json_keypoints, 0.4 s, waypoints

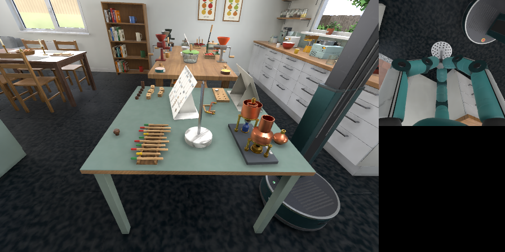R 515 158 395, -1 0 -100, -99 15 1, 7, tips 0 -14 149, 9 5 148, -9 5 148. Base. Camera 469 -1146 594, -78 27 -57, 30 95 4
{"arm": {"points": [516.2, 157.8, 515.2, 528.8, 156.4, 395.1, 501.9, 160.4, 395.3], "thumb": [0.0, -14.5, 149.2], "index": [9.1, 5.2, 148.2], "middle": [-9.3, 5.3, 148.3]}, "base": [0.0, 0.0, 0.000]}

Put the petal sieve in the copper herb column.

{"arm": {"points": [512.9, 156.2, 516.8, 524.7, 155.0, 396.8, 500.2, 158.6, 396.9], "thumb": [0.0, 8.3, 134.4], "index": [-7.0, -10.8, 134.3], "middle": [6.8, -11.7, 134.3]}, "base": [-40.1, 1.9, -0.101]}
